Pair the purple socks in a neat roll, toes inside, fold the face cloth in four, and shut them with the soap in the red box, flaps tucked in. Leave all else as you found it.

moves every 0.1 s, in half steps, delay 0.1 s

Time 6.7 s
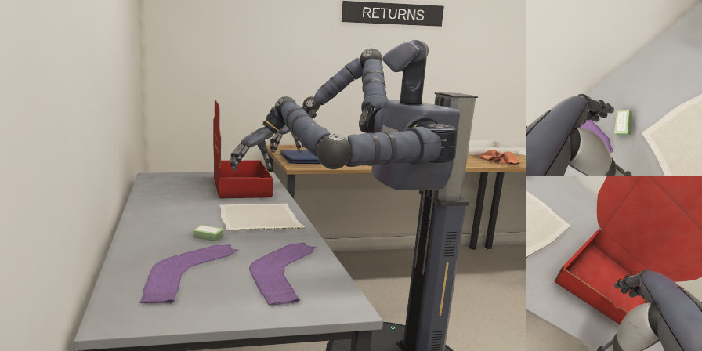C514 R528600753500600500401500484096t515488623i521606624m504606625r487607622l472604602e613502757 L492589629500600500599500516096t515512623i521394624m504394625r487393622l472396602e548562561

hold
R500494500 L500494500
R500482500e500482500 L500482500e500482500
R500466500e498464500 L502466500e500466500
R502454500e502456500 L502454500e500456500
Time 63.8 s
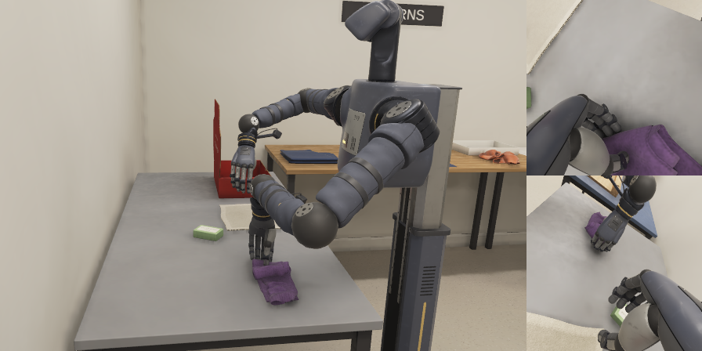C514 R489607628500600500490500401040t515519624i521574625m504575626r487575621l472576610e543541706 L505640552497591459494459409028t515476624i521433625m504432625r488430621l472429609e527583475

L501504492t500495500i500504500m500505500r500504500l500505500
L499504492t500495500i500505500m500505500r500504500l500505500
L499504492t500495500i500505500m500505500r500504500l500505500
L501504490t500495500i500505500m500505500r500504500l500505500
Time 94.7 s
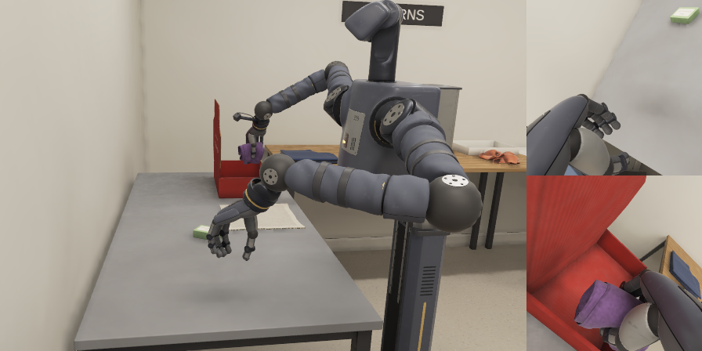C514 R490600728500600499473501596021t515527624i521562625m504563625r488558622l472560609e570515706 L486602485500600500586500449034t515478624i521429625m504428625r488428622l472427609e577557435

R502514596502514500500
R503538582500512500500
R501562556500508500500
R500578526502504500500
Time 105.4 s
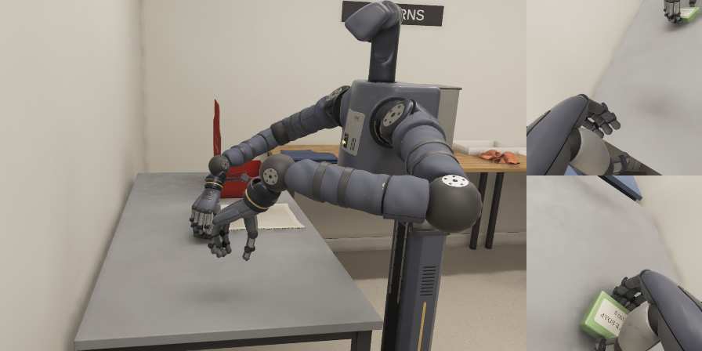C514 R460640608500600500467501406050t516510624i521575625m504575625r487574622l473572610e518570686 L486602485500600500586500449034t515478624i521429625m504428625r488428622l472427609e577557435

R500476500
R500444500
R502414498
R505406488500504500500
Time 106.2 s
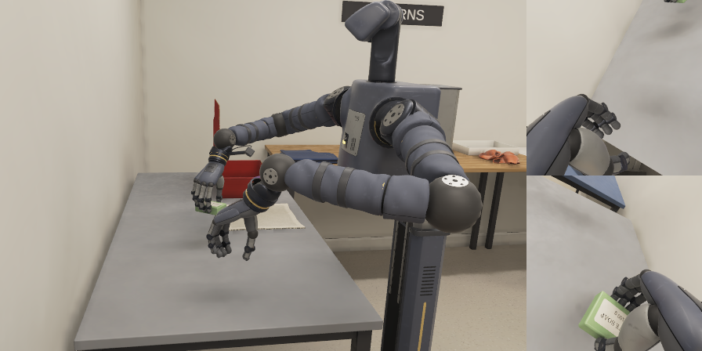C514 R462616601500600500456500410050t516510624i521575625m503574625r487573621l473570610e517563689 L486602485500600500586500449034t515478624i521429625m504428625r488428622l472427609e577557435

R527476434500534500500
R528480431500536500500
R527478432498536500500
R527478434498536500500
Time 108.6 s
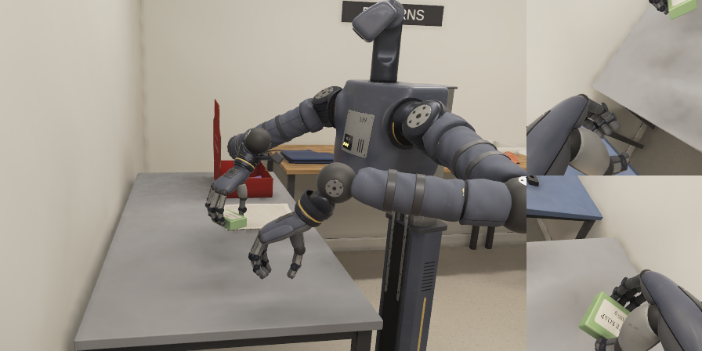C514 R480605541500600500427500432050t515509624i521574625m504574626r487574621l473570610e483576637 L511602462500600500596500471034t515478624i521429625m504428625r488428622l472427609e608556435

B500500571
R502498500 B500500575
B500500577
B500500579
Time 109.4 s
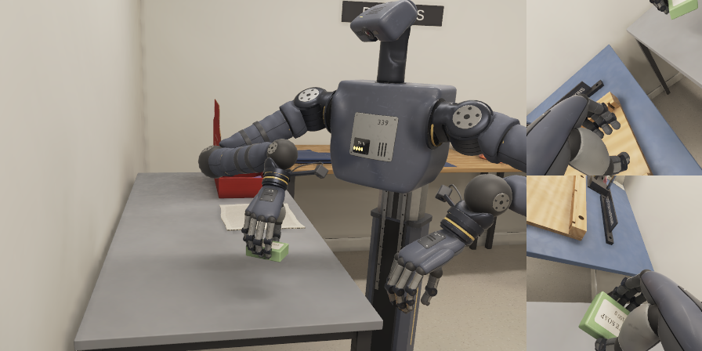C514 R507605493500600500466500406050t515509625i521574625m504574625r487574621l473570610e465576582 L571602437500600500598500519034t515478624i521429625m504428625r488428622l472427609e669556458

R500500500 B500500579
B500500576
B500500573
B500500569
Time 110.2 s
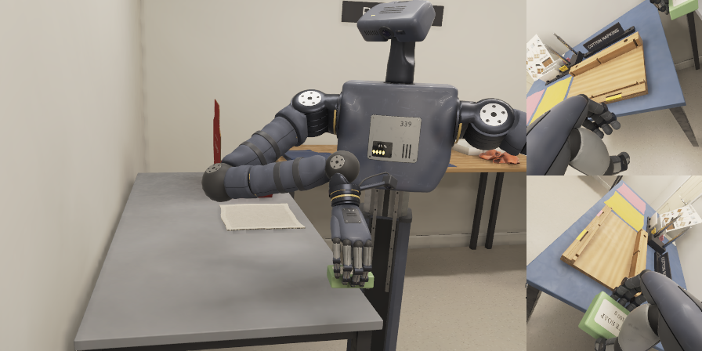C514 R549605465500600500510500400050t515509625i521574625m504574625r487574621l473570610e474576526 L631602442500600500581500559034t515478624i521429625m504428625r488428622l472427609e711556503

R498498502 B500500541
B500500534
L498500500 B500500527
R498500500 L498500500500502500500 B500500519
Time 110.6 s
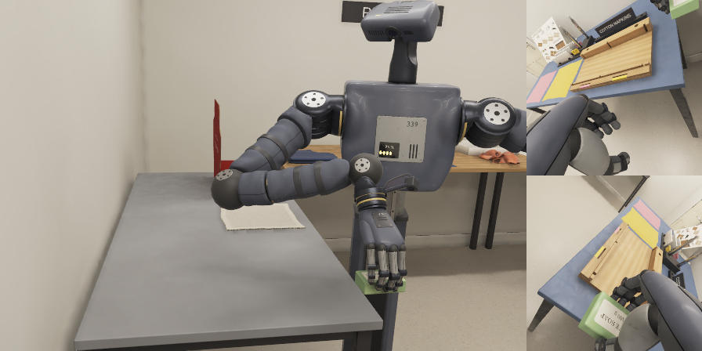C514 R563605462500600500522500402050t515509625i521574625m504574625r487574621l473570610e481576512 L646602448500600500573500568034t515478624i521429625m504428625r488428622l472427609e719556519

L498500500 B500500511
R496500500 L496498498
B497500501
B491500500
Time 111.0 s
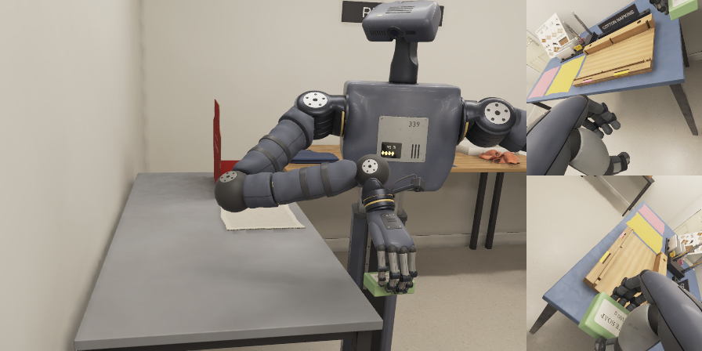C514 R565605461500600500524500403050t515509625i521574625m504574625r487574621l473570610e484576508 L650602449500600500572500570034t515478624i521429625m504428625r488428622l472427609e721557524

B485500501
L502498506 B479500501
L502498506 B474500502
B469500502
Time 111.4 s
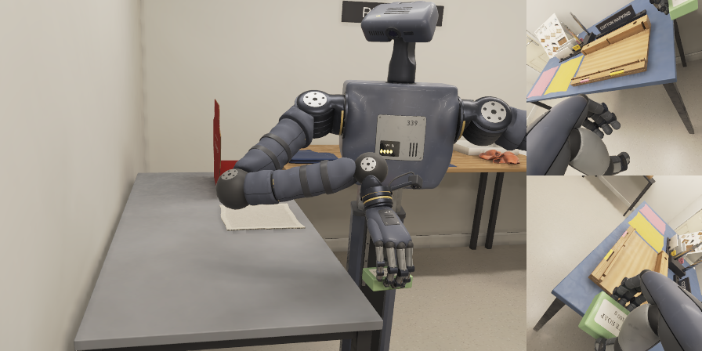C514 R566605466500600500525500403050t515509625i521574625m504574625r487574621l473570610e484576513 L650602455500600500572500570034t515478624i521429625m504428625r488428622l472427609e722557530

B464500503
B459500503
B454500504
B450500504
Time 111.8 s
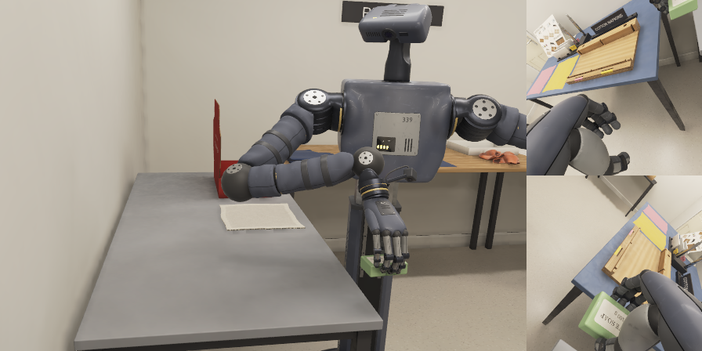C514 R569605484500600500525500403050t515509625i521574625m504574625r487574621l473570610e486576528 L653603474500600500571500570034t515478624i521429625m504428625r488428622l472427609e724557547

B446500504
B442500504
B438500504
B436500505
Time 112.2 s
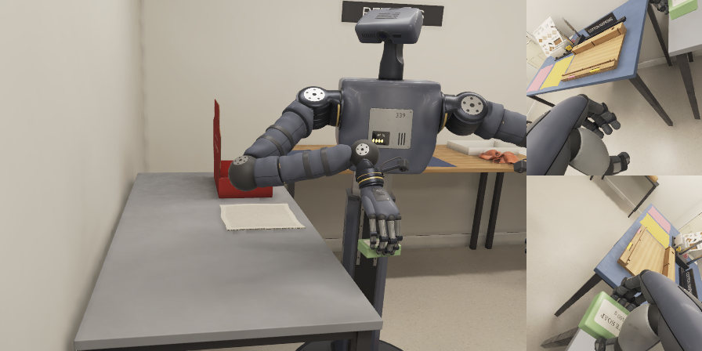C514 R572605509500600500526500404050t515509625i521574625m504574625r487574621l473570610e489576551 L657603499500600500570500571034t515478624i521429625m504428625r488428622l472427609e726557572

B433500505
B431500505
B430500505
B429499506
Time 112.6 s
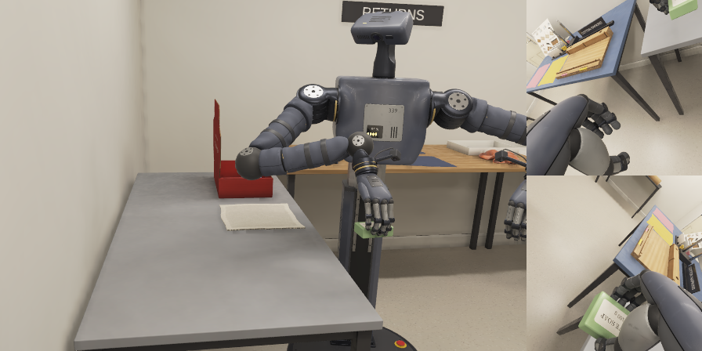C514 R576605539500600500528500404050t515509625i521574625m504574625r487574621l473570610e492576579 L661602530500600500569500572034t515478624i521429625m504428625r488428622l472427609e729557604

R500498500 B428499505
B427500503
B428500503
B429500505
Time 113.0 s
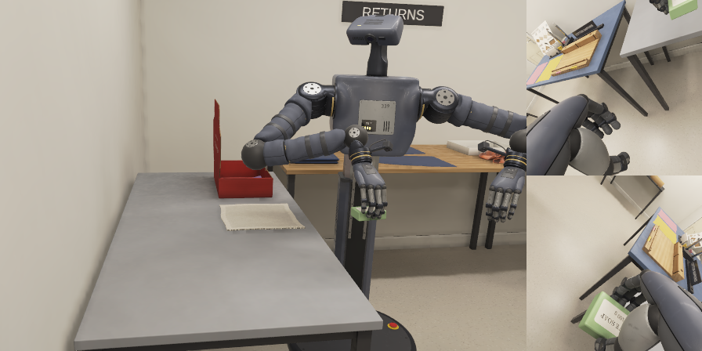C514 R579605571500600500529500404050t515509625i521574625m504574625r487574621l473570610e495576609 L664602563500600500568500573034t515478624i521429625m504428625r488428622l472427609e731557638

B430499506
B431500505
B433500504
B435500504
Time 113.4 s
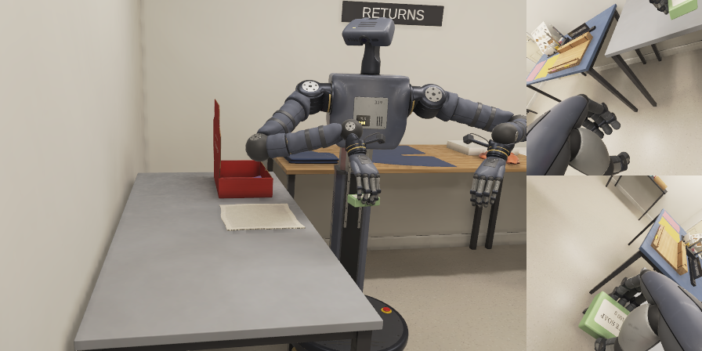C514 R583605601500600500531500405050t515509625i521574625m504574625r487574621l473570610e498576639 L667602595500600500567500574034t515478624i521429625m504428625r488428622l472427609e733557671

B438500505
B442500504
B446500504
B450500504
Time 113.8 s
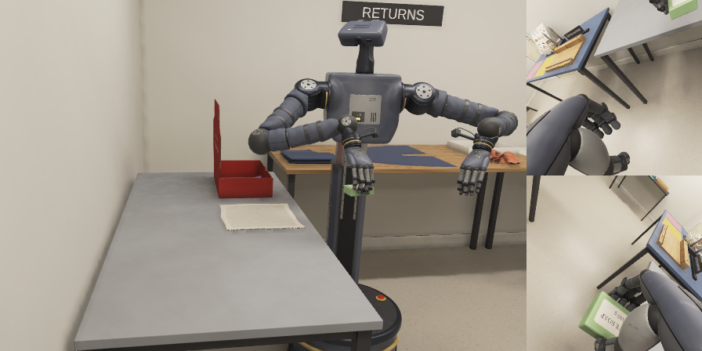C514 R585605628500600500532500405050t515509625i521574625m504574625r487574621l473570610e499576666 L670602623500600500566500575034t515478624i521429625m504428625r488428622l472427609e735557700

B454500504
B459500503
B464500503
Ri499490498r501498500l501500500 B469500502
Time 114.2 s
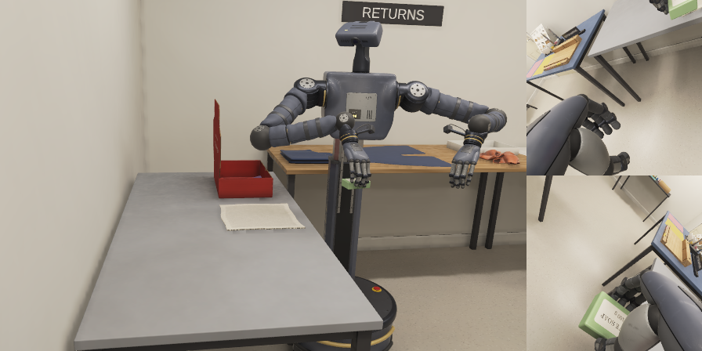C514 R586605646500600499533500405050t515509625i521574625m504574625r487574621l473570610e501576685 L671602642500600500566500576034t515478624i521429625m504428625r488428622l472427609e736557722

B474500502
B479500501
B485500501
B491500500
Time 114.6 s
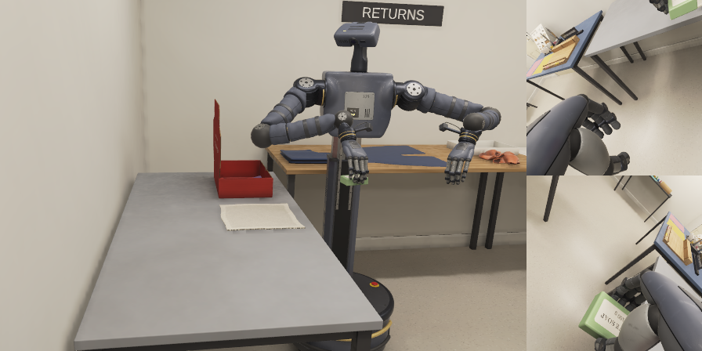C514 R587605658500600500533500406050t515509625i520574625m504574625r488574622l473570610e501576697 L672602655500600500565500576034t515478624i521429625m504428625r488428622l472427609e736557735

hold
B499500495
B500500486
B501500476
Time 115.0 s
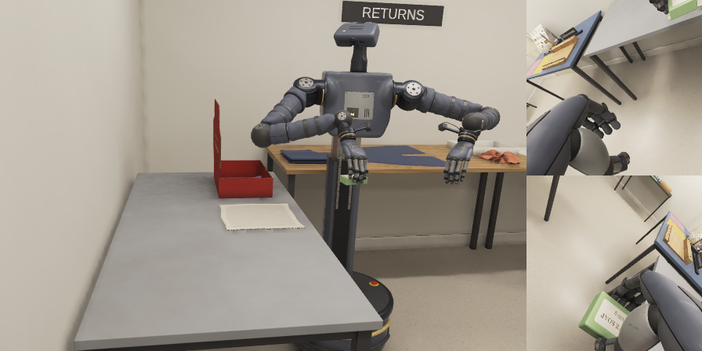C514 R586605660500600500533500405050t515509625i520574625m504574625r488574622l474570610e501576699 L671603656500600500566500576034t515478624i521429625m504428625r488428622l472427609e736557737

L496498500 B501500467
R496500500 B500500459
B501500452
B501500445
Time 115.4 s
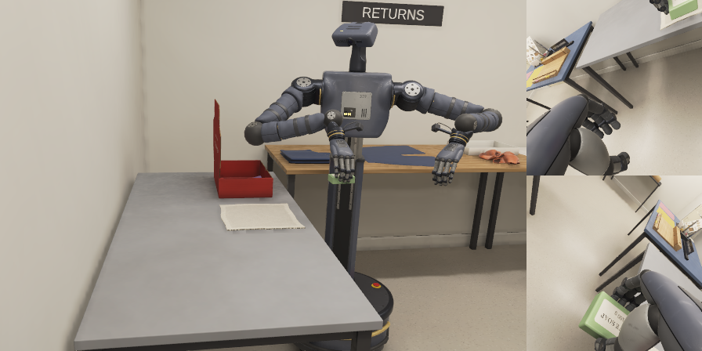C514 R574605662500600500522500402050t515509625i520574625m504574625r488574622l474570610e494576709 L658602649500600500573500568034t515478624i521429625m504428625r488428622l472427609e732557724

L498500500 B501500439
B501500433
R498498502 B501500429
B501500425
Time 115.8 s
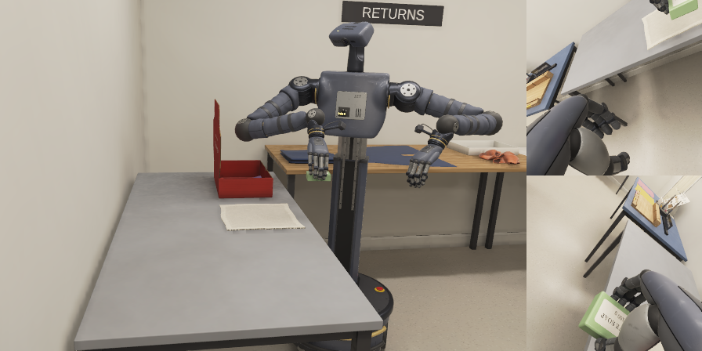C514 R552605669500600500503500400050t515509625i520574625m504574625r488574622l474570610e484576729 L632603640500600500585500552034t515478624i521429625m504428625r488428622l472427609e720557701

B502500422
B502500420
B501500420
B501500421
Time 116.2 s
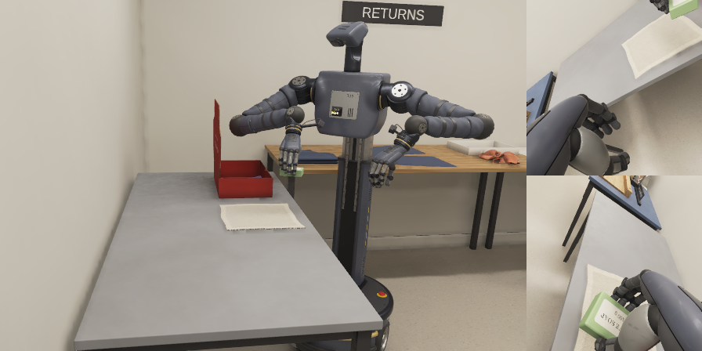C514 R528605683500600500479500402050t515509625i520574625m504574625r488574622l474570610e476576758 L599603636500600500595500531034t515478624i521429625m504428625r488428622l472427609e699557674

R500498502 L500498502 B502500422
B502500424
B501500428
B501500434
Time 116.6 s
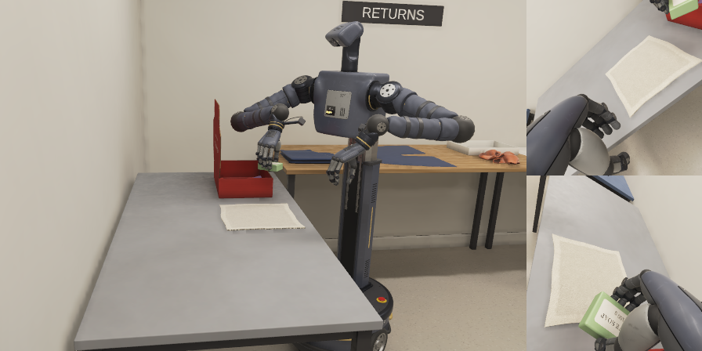C514 R509605703500600500456500410050t515509625i520574625m504574625r488574622l474570610e476576788 L566602640500600500600500507034t515478624i521429625m504428625r488428622l472427609e672557653

B501500440
B501500446
L502500500 B501500453
R502500498t499519498i500490499l499500500 B501500461
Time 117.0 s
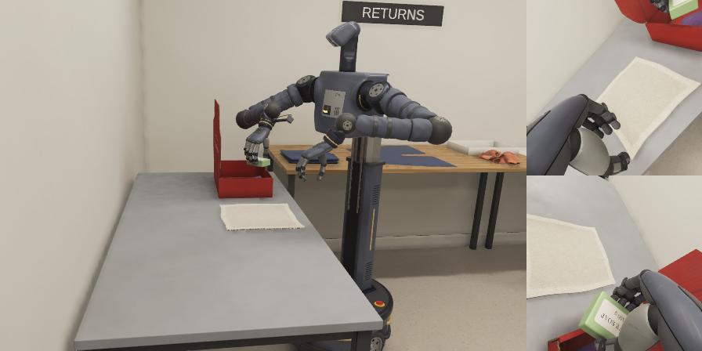C514 R497605720500600500441500419050t515509625i520574625m504574625r488574622l474570610e481576811 L542602648500600500599500489034t515478624i521429625m504428625r488428622l472427609e648557642

L502500500 B501500469
B500500478
B500500487
R502498498 L504500498
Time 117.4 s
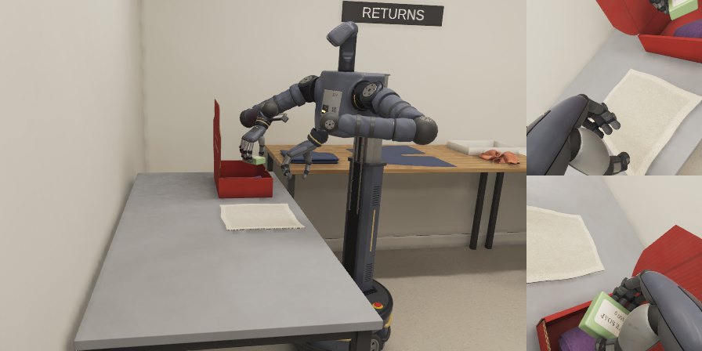C514 R493605729500600500434500424050t515509624i520574626m504574625r488574622l473570610e485576823 L532602653500600500598500481034t515478624i521429625m504428625r488428622l472427609e634557637

L504500498
hold
hold
hold
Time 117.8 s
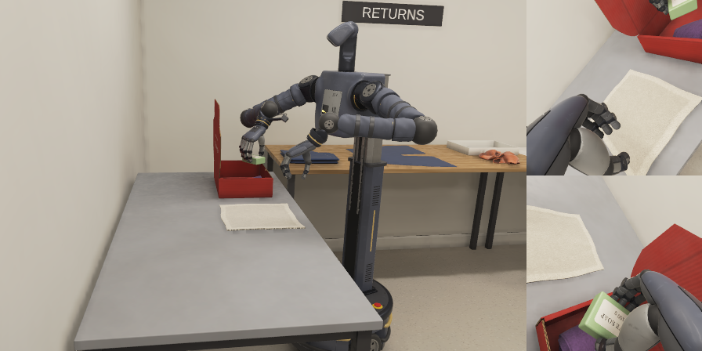C514 R493605729500600500434500425050t515509624i520574626m504574625r488574622l473570610e486576823 L532602653500600500598500480034t515478624i521429625m504428625r488428622l472427609e634557637

R487502507500484502500 L487508493500496500500t500502500i500498500m500498500r500497500l500497500
R473506510500468502500 L477518484500490500500t500511500i500489500m500490500r500489500l500490500
R467508513500464502500 L472520482500490500500t500515500i500485500m500486500r500486500l501487500
R467508515500464502500 L473520484500490500500r500489500
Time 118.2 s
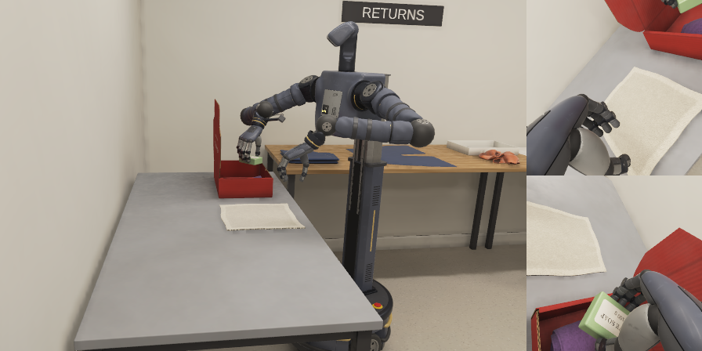C514 R489606731499600500446499416050t515509624i520574626m504574625r488574622l473570610e485574828 L528605651500600500599500485046t515484624i521422626m504422625r488422622l472420610e632559637

R469508515500464502500 L473520484500488500500r500494500
R471506512500464502500 L472520482498490500500l500498500
R469506513502464502500 L472520482498490500500
R467508513502464502500 L472520482500490500500
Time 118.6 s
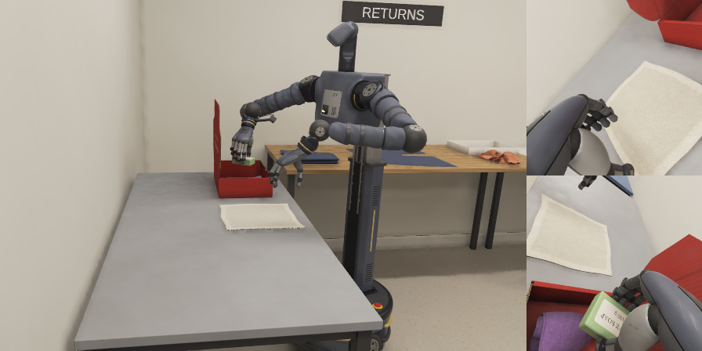C514 R482607734497600500471499404050t515509624i520574626m504574625r488574622l473570610e485570836 L522609647500600500600500493064t515493624i521414625m504414625r488413622l473412609e626564638

R471510512500464502500 L472520482500490500500
R473512512500466502500 L472520482500488500500
R471522510498470502500 L474518482500488502500
R471538508498474502500 L474520482498490502500
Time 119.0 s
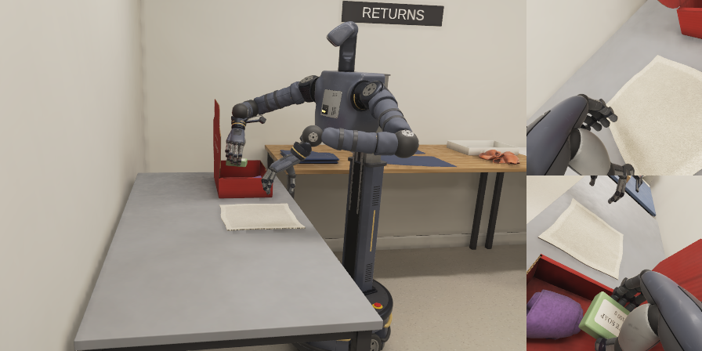C514 R476610736496600500498500400050t515509624i520574626m504574625r488574622l473570610e485567839 L516614643500600501600500501064t515493624i521414625m504414625r488413622l473412609e620569639

R474566506500484502500 L472520482498490500500
R478588500t501519498m500494498l501500500e507526489 L472520482500490500500
R484588499 L472520482500490500500
R490576499 L472520482498490500500
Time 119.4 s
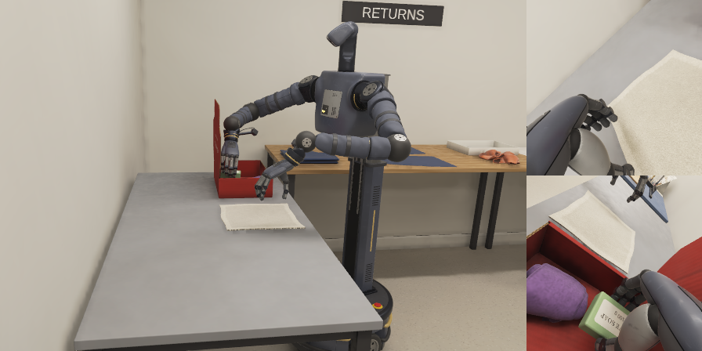C514 R471623737495600499507499400050t515509624i520574626m504574625r488574622l473570610e486570838 L511618640500600500600500508064t515493624i521414625m504414625r488413622l473412609e614573640

R496562500 L473518484500490500500
R498548500 L475516484500490500500
R500526500 L485510489
R500508500
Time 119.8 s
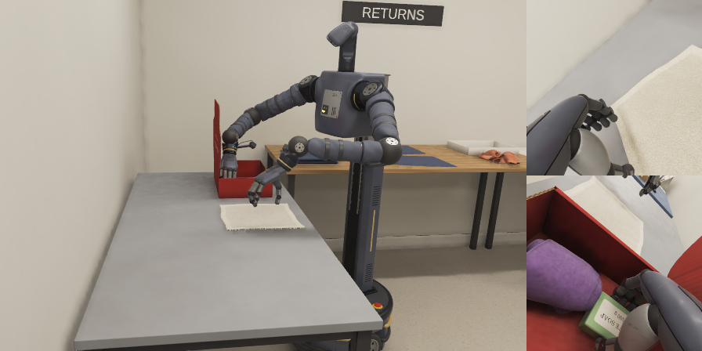C514 R469638737495600499507499400050t515509625i520575626m504574625r488574622l474570609e489576836 L505622636501600500599499516064t515493624i521414625m504414625r488413622l473412609e608576642

R502500500
L502500502
hold
L500500500500498500500
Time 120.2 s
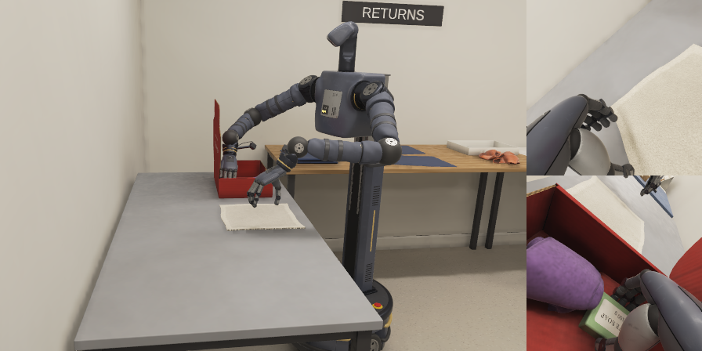C514 R469639737495600499507499400050t515509625i520575626m504574625r488574622l474570610e489576836 L504623636500600500599500516064t515493624i521414625m504414625r488413622l473412609e608576642

hold
hold
hold
hold
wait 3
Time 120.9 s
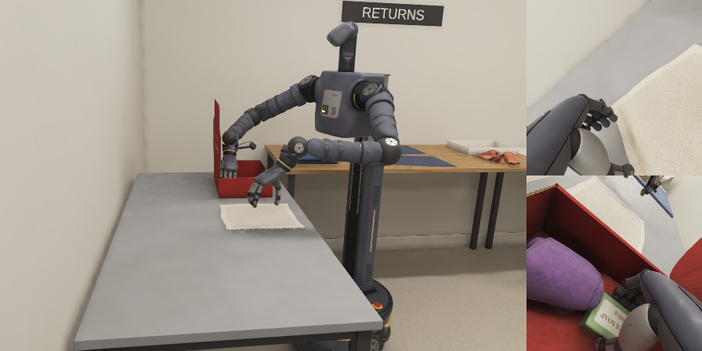C514 R469639737495600499507499400050t515509625i520575626m504574625r488574622l474570610e489576836 L504623636500600500599500517064t515493624i521414625m504414625r488413622l473412609e608577642

R500498500t500516499i500492499m500495499r500498500l499500500
R500492500t500506500i500497500m500498500r500499500
R502474500t500499500i500501500m500501500r500501500l500501500
R504452502500502500500t500498500i500502500m500502500r500502500l501502500
R510428503500508500500t500497500i500503500m500503500r500504500l501504500
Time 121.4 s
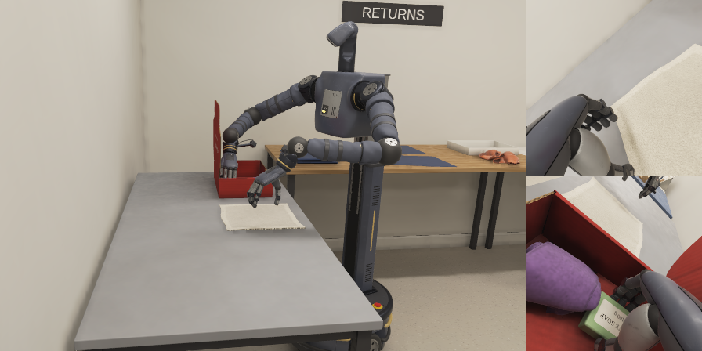C514 R469635737495600499507499400053t516508625i521576626m504575626r488574622l473571610e488576836 L504623636500600500599500517064t515493624i521414625m504414625r488413622l473412609e608577642

R516412501500518500500t500496500i500504500m500504500r500505500l500505500
R523410492500526500500t500496500i500510500m500510500r500511500l499515500
R527418482500530500500t499500500l500512500
R526446472500532498500t500502500i500506499l500508500
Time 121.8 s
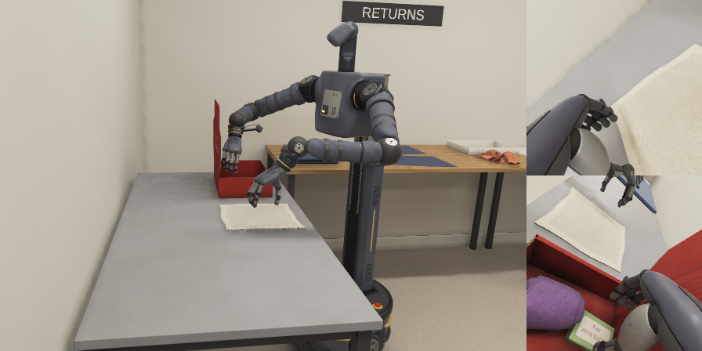C514 R473617736494600499492499400064t515504625i521583626m504583626r488583622l473582610e487570839 L504623636500600500599500517064t515493624i521414625m504414625r488413622l473412609e608577642

R523474464500536498500t500503500i500501499l500504499e491504465
R523490458500536498500
R522496454500536498500
R524500452500538498500
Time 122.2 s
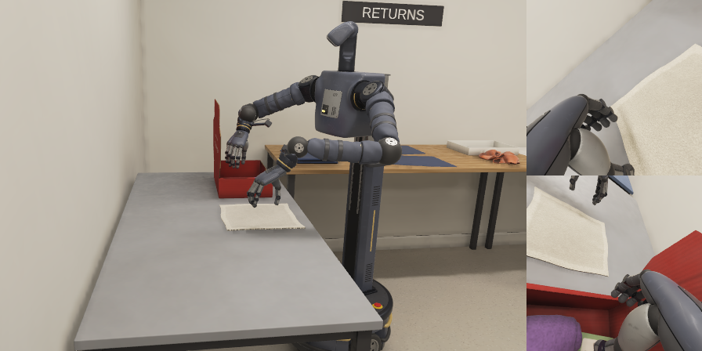C514 R479611728496600500466499406065t515507625i521586625m504586625r488587622l473588609e485571832 L504623636500600500599500517064t515493624i521414625m504414625r488413622l473412609e608576642

R524500450500538498500
R524500450498536498500
R524500450498536498500
R524500452500536500500
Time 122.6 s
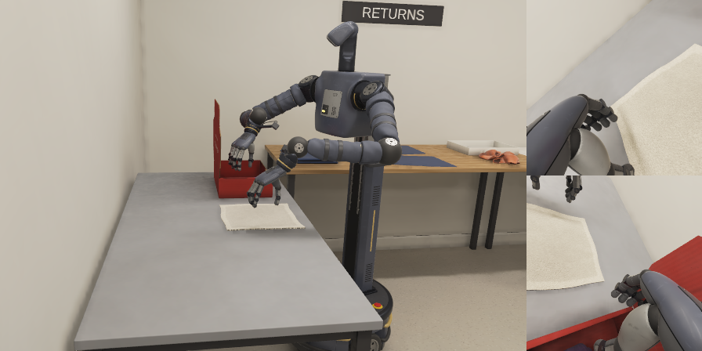C514 R484611717498600500441499420064t515507625i521586625m504586625r488587622l473589609e485576817 L504623636500600500599500517064t515493624i521414625m504414625r488413622l473412609e608576642

R524502452500536500500
R524500450498536498500
R524500450500536498500e522508420
R524500452500536500500e524502420
